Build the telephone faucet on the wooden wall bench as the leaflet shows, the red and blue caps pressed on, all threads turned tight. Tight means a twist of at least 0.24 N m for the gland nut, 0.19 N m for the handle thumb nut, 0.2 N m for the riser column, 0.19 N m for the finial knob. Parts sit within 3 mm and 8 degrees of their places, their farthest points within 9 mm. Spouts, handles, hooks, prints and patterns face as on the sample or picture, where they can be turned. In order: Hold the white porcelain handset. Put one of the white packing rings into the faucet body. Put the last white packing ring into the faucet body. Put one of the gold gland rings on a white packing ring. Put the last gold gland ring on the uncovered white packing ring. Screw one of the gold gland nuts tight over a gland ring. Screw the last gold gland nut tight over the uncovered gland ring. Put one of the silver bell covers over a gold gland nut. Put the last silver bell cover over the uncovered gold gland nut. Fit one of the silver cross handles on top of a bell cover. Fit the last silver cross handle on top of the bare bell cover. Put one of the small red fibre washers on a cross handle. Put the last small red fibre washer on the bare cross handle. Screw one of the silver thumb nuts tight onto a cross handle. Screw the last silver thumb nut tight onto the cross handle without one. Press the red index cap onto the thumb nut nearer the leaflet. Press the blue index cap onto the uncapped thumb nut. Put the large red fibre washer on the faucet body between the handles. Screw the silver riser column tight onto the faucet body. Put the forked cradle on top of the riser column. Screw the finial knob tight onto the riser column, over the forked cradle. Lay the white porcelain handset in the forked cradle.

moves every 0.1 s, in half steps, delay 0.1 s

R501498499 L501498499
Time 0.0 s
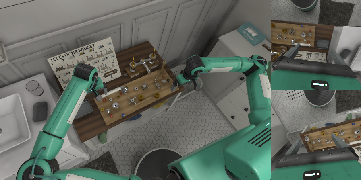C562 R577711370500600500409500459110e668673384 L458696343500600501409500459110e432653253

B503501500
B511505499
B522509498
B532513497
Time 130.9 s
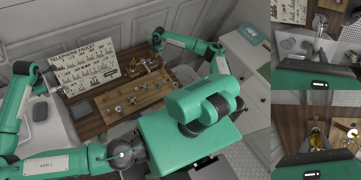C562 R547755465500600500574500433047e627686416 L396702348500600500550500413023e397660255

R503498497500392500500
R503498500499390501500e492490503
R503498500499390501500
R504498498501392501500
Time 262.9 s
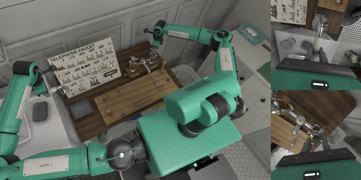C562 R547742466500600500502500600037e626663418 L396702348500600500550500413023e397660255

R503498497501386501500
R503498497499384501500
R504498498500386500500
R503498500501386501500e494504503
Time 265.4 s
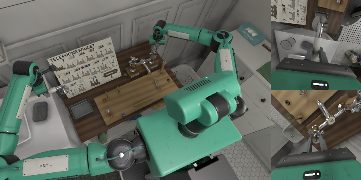C562 R547742466500600500400500509025e626665418 L396702348500600500550500413023e397660255

R504500498499612499500e493496502
R504500498499610499500
R504500498499612499500
R504500498497612500500
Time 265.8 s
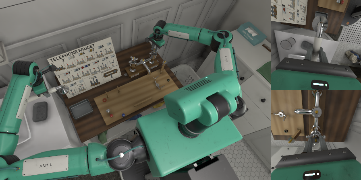C562 R547742466499600501441499581025e626664418 L396701348500600500550500413023e397660255

R504500498497612500500e490494502 Le499502507
R506500497496610499500
R506500497496610499500
R506500497496612499500
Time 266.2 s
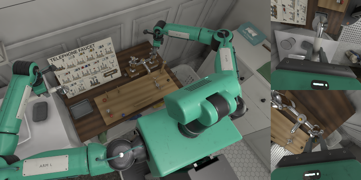C562 R547742466500600501532499595025e626663418 L396702348500600500550501413023e397660255

R506500497497612500500
R504500496496610502500e490496502
R504500496496612502500
R504500496496612502500
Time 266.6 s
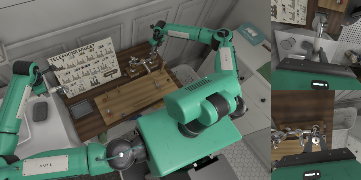C562 R547742466500600502588499548025e626662418 L396701348500600500550500413023e397660255

R504500496496612502500
R504500496496614502500
R504500496496616502500e492494500
R504500496497604500500
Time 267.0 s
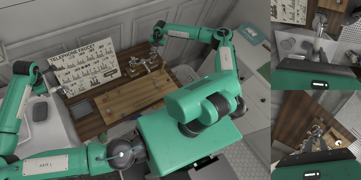C562 R547742466500600501591500458025e625660418 L396702348500600500550500413023e397660255

R504500496497584500500
R504500496497558500500
R504500496497534500500
hold
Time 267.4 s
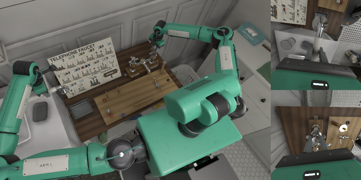C562 R547742466500600501563501422026e625659418 L396702348500600500550500413023e397660255

hold
R506502497499514499512
hold
hold
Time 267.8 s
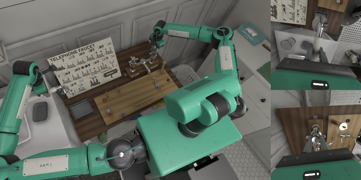C562 R548743465500600500559500419038e625659418 L396702348500600500550500413023e397660255

hold
hold
hold
R501482499
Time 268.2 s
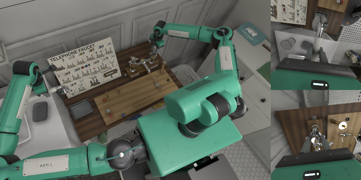C562 R548743466500600500557500418038e624659418 L396702348500600500550500413023e397660255

R501466496
R495462485501498501500
R483468468
R468478443500492500500
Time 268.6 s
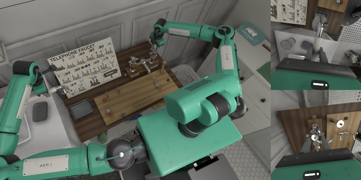C562 R547738464500600500557500418038e625656418 L396702348500600500550500413023e397660255

R454492423500486500500
R447498413500482500500
R446498412499480501500e465492503
R447498410499478501500e460488502
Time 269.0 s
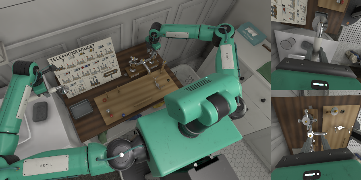C562 R537735449500600501564500423038e622654418 L396702348500600500550500413023e397660255

R447498410500478500500
R447498410500478500500
R448500411499476501500
R448506411499476501500
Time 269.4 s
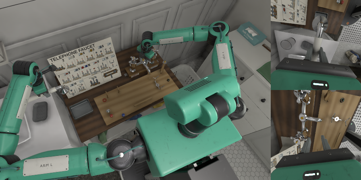C562 R523735427500600500578500437038e611651418 L396702348500600500550500413023e397660255

R448510411500478500500
R447516413500478500500
R447520413499478501500
R448524414499478501500
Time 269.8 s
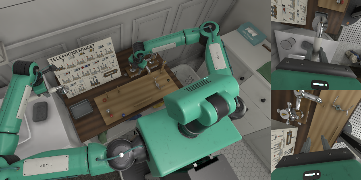C562 R512738410500600500587500450038e601652418 L396702348500600500550500413023e397660255

R450528416500478500500
R450534416500478500500e420520483
R452536420501478501500
R452538420500476503500
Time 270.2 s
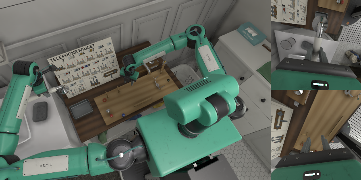C562 R500745391500600500594500466038e584656415 L396701348500600500550500413023e397660255

R453544418499478501500
R454544420500478500500
R453542421500478500500
R452542420499478501500
